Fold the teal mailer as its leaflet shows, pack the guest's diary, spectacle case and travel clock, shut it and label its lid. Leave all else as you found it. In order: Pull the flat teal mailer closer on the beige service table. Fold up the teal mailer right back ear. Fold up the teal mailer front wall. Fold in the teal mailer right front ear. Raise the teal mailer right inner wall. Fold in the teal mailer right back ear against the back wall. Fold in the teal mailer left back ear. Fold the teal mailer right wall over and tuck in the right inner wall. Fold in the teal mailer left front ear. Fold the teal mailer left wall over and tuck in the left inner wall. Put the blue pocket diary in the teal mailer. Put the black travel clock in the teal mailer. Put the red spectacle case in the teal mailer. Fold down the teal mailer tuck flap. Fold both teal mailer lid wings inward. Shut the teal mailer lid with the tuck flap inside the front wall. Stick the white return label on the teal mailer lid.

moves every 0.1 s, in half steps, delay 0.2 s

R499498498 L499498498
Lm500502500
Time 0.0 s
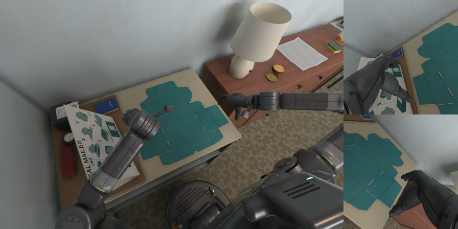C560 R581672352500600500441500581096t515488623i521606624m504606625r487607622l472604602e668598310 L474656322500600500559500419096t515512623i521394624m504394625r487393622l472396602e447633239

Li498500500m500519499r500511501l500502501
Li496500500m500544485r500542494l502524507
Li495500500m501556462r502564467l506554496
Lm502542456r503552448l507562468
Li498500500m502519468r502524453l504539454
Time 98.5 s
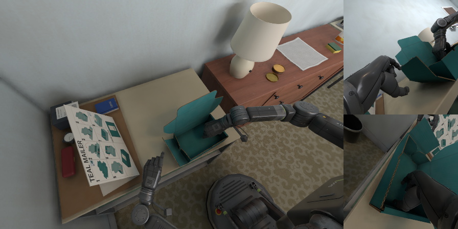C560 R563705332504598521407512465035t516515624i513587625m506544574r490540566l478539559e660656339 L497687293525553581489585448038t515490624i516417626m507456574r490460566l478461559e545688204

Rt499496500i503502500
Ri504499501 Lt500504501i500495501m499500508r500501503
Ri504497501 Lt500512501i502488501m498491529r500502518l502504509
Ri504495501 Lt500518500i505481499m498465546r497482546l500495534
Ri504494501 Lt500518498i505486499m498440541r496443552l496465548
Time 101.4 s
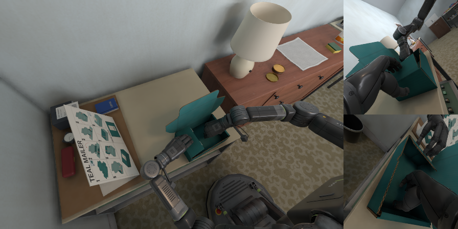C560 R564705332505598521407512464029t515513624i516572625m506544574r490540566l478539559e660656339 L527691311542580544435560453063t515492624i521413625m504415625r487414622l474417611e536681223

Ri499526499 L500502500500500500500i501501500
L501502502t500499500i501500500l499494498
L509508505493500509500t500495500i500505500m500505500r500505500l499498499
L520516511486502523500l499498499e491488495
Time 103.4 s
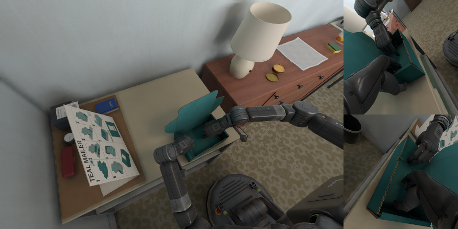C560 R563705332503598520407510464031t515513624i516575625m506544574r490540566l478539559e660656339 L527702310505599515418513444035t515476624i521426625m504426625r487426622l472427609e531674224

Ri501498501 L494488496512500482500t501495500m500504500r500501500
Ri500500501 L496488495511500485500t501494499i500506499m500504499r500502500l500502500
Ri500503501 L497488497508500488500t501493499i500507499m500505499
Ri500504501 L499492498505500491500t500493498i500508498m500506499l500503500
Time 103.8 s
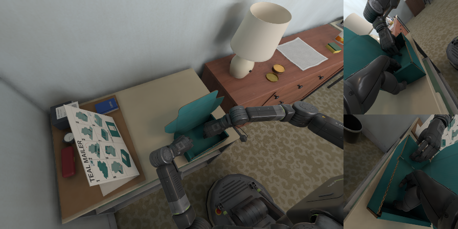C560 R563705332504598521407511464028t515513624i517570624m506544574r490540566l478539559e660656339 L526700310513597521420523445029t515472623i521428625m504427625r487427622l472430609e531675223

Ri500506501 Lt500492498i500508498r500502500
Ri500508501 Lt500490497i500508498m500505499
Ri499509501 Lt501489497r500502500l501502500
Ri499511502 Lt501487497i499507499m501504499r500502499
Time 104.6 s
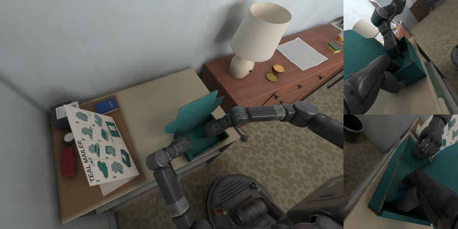C560 R563705332505598521407512464029t515513624i516572625m506544574r490540566l478539559e660656339 L526699309519595525421530446019t515468623i521435625m504433625r487431621l472433609e532676223

Ri499518501 L503496503501500497500t502481493i500509498m500505499r500502500
Ri499520500 L503494501503500497500t503479493r500502500l500503499
Ri499521500 L503494501505500496500t503478492i500510497m500506498r500502500
Ri499522500 L503494501505500496500t503476491i499510497r500503499
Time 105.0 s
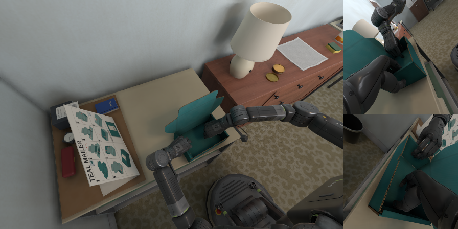C560 R564705332505598521407512464030t515513624i516573625m506544574r490540566l478539559e660656339 L526699309520595525422531446017t515467623i521437625m504435625r487433621l472434609e532676223

Ri499523500 L503492501502500495500t503475490i499511497m500506498
Ri498524499 L503492501502500495500t503474489i499511496m500506498
Ri498525499 Lt504472489i500511496m500507498
Ri498526498 Lt504471488i500512496
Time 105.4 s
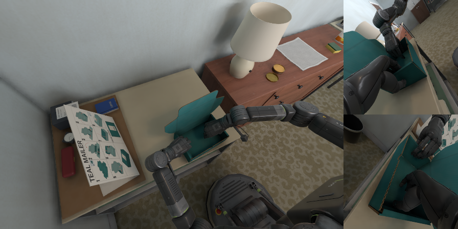C560 R564705332505598521407512464030t515513624i516574625m506544574r490540566l478539559e660656339 L526699309522594527422534447016t515467623i521437625m504436625r487434621l472434609e532676223

Ri499525498 Lt505470487
Ri499524498 Lt505469486i499512496m501507497
Li499513495
L503492503503498497500t505468485i499514495r501503500
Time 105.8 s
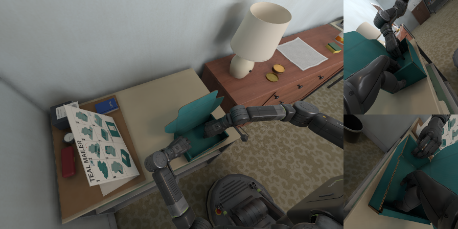C560 R564705333505598521407512464033t515513624i514581625m506544574r490540566l478539559e660656340 L526699309523593527422535447015t515467624i522438625m503436625r487434621l472434609e532676223

L503490503t505467484m500508497
Ri501515499 L503490503503500497500t505466483
Ri501512500 L503488503505500496500t505465482i499515494r500504499
Ri502509500 Lt506464482m501508496
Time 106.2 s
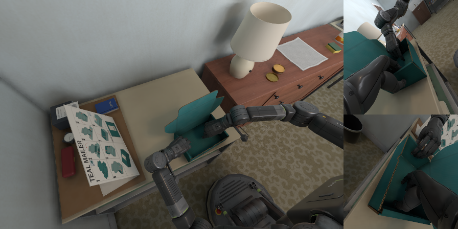C560 R564705333504598521407511464037t515513624i513587625m506544574r490540566l478539559e661656340 L526699309524593528423536447015t515467623i521438625m504436625r488435621l472434609e532677222

Ri502505500 L503488503503498497500t506464481i499516494m501509496
Ri502502500 Lt506463480r500505499
Ri502498501
Ri503496501
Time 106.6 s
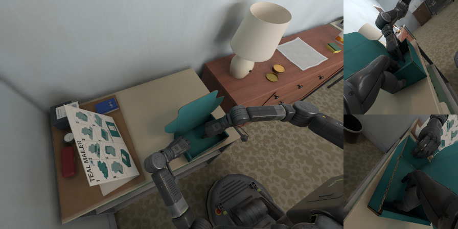C560 R563705332503598520407511464040t515513624i513593625m506544574r490540566l478539559e661656340 L526698309525592529423537448014t515467623i521438625m504437625r488435621l472434609e533677222

Ri503494501
Ri503492501
Ri503490501
Ri503488501 L501488502
Ri503487501 L501488502
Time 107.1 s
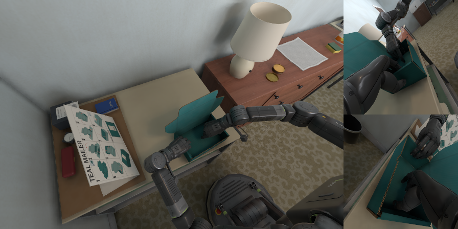C560 R563705332503598520407510464039t515513624i514590625m506544574r490540566l478539559e661656340 L526698309526592529423538448014t515466623i521438625m505436625r487435622l472434609e533677222

Ri504486501
Ri504484500
Ri504484500 Li499517493r501506498l500504500
Ri504483500
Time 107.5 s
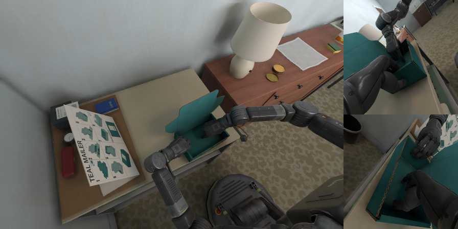C560 R563705332503598520407510464037t515513624i514588625m506544574r490540566l478539559e660656339 L526698309526592529423538448014t515466623i521438625m505436625r487435622l472433609e533677223

Ri503485500 L497490499502498499500
Lt504473488i499512495m500507497r500504499l500503500
Ri502489499 L496494500t501492498i500504499m500502499r500501500l500501500
Ri502491499 L496498500499498503500t500501500i500499500m500499500r500499500l500499500
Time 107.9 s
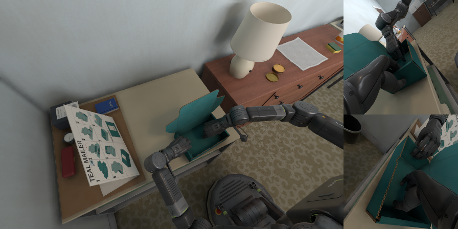C560 R563705332503598520407510464032t515513624i516579626m506544574r490540566l478539559e660656339 L526698309526592529423538449014t516466623i521437625m505436625r488435622l472433609e533677223

Ri502493499 L501500502492496512500t500501500i500499500m500499500r500499500l500499500
L509502505484496524500t500502500i500499500m500498500r500498500l499498500
Ri501494500 L511510506479498528500t500502500i500498500m500498500r500498500l499497500
Ri501495500 L511520506479498528500t499507500i500495500m500494500r500494499l500494500
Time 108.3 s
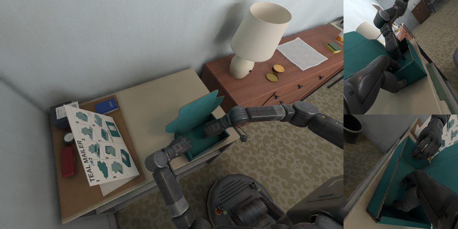C560 R563705332503598521407511464032t515513624i516577625m506544574r490540566l478539559e660656339 L526698310520594526422532446019t516468623i522435626m505434626r488433622l473432610e532676223

L510524504479500528500t499509500i499494499m500494499l500496500
Ri501496500 L508522503481500527500t499509500i499495499m500495499
Ri501497501 L505512502490500517500t500504501i499497500m499497499r500501500
L503504501t500500501
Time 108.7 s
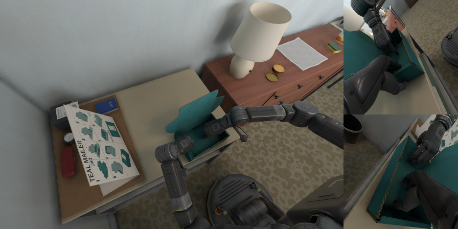C560 R563705332504598521407511464032t515513624i515577625m506544574r490540566l478539559e660656339 L527703310499599511418505443033t515476624i521428625m504427625r488427621l472427610e531674224

Ri501498501 Lm499500500
Li500501500m500502500
Ri501499500 Lt500497500i500503500r499500500l500503500
Lt500495500i500505500m501504500l500504500
Ri501500500 Lt500495500i500501500m500499500l500504500
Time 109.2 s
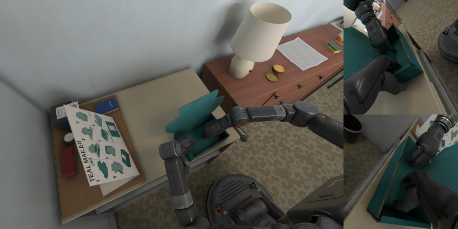C560 R563705332504598521407511464032t515513624i515577626m506544574r490540566l478539559e660656339 L527704311494599508418500443036t515477625i521426626m504426625r488428622l472427610e530673225

Lt500495500m500499500l500506500
Lt500496500r501500500l500506500
Ri501501501 Lt500496500l500506500
Ri502501501 Lt501492498i500506499m500502500r501501500l500497499
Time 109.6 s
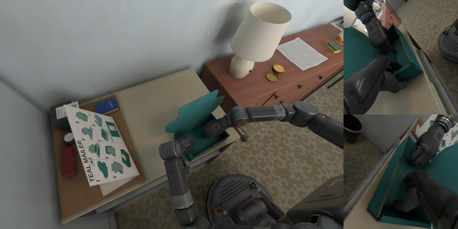C560 R563705332504598521407511464032t515513624i515578625m506544574r490540566l478539559e660656339 L527704311494599508418500443030t515472625i521427626m504426625r487427622l472433610e530673225

Lt503477492i500514497m500506499r500503499
Ri501502501 Lt505464483i500521494m500510497r500505499
Ri501502501 Lt505463481i499520493m500509497r500505499
Ri501503501 Lt505463481i499522493m501510497l500502500
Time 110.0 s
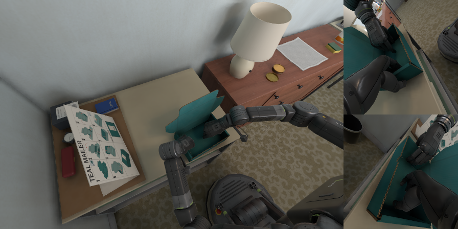C560 R563705332504598521407511464032t515513624i516578625m506544574r490540566l478539559e660656339 L527704310494599508418500443023t515468624i521430625m504429625r488429621l472431609e530673225

L504496500r500505499
Ri501505501 L503496501t504467483
Ri501507501 Lt504468483i500518494m500507498r500504499l500502500
Ri500510501 Lt503473486i500516495m500506499r500502500
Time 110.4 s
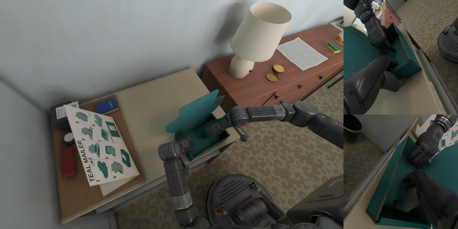C560 R563705332504598521407511464031t515513624i516575625m506544574r490540566l478539559e660656339 L526705310494599508418500443008t516459621i521438624m505435623r488434620l472432609e530673225

Ri500511501 L506492504t503472485i499517494r500502500l500502500
Ri500512501 L505492502502500499500m500506498r500502500
Ri500513501 L503490501507500491500t503470484i499518493m500507498r500503500l500502500
Ri500513501 L500486500511500485500
Ri500514500 L498484501514500481500r500503499
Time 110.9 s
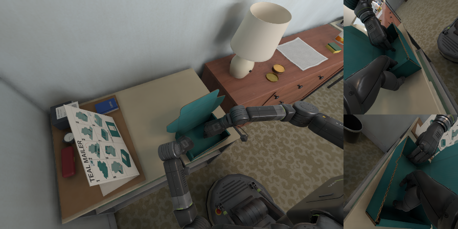C560 R563705333504598521407512465031t515513624i515575625m506544574r490540566l478539559e660656339 L526705310494599508418500443004t516458622i520440624m505437623r488436620l472434609e530673224

Ri500515500 L497482499516500481500t504469483i498519492m500508497r500505499l501502500
Ri500516500 L497482497514500481500
Ri500517500 L495484498511498485500
Ri500517500 L496486500509498490500
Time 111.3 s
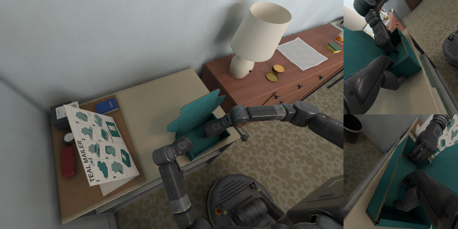C560 R563705333504598521407511464031t515513624i515576625m506544574r490540566l478539559e660656340 L526704310507598517419515444004t516457622i521440625m504437624r487435621l472433609e531675223

Ri501516500 L498486501506498493500r501506498
L498488501
Ri501515501
L500490500
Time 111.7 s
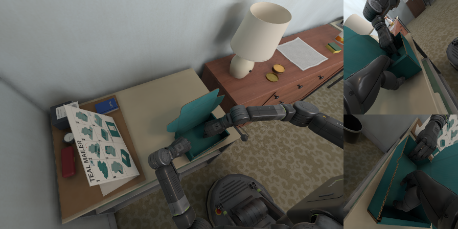C560 R563705333504598521407511464033t515513624i515579625m506544574r490540566l478539559e660656340 L526703309514597521420524445004t515458623i519440624m504438624r487436621l473432609e532676223

Ri501515501
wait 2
Ri502515499 L503496503499498507500
L506502504492498516500
L509506505487498520500t503468483i501517493m500506497r500506498l499504499
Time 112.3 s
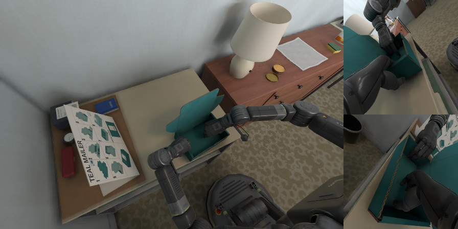C560 R563704333503598521407511464033t515513624i515580626m506544574r490540566l478539559e661656340 L525702309514597521420524445004t515459623i519441624m504439624r488437621l473433609e532676223

L509508505485498521500
L510508504485498521500
L510512504485500521500
L508512503490500513500
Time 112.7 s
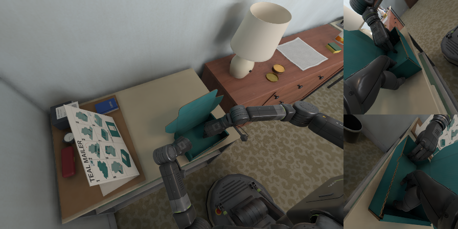C560 R563705333504598521407511465034t515513624i515581625m506544574r490540566l478539559e661656340 L525704309500599512418507443004t515459623i520441624m504439623r487438621l472436609e531674224

L507512501
Ri502512500 Lt503466481i500515494m500504499r501504498l501501500
hold
Lt502474487i500511496m500503499r501503499
